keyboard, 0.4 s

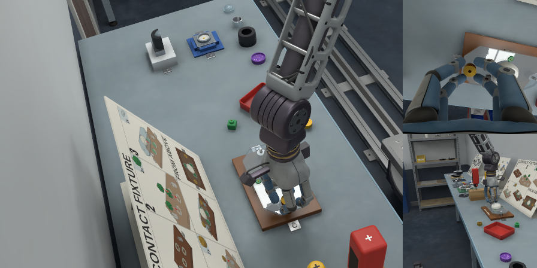R 36 871 615, 1 100 0, -47 0 88, 14, tips 19 -15 147, 18 15 146, -18 15 146, -18 -15 147. Base. Camera 924, -12 72 68, 99 16 0

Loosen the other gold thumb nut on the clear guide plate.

> e50 x14 thumb 0 8 0 index 0 -7 0 middle 0 -7 0 ring 0 7 0
